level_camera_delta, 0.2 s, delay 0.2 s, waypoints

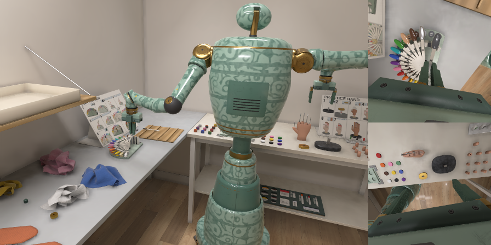R 831 362 1508, 0 100 0, 97 0 -23, 110. L -288 550 1407, -1 100 1, 97 1 -26, 7. Base. Camera 654, 1 32 95, 100 -2 0

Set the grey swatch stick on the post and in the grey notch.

R500500501 L493507512500499500497 B500500500
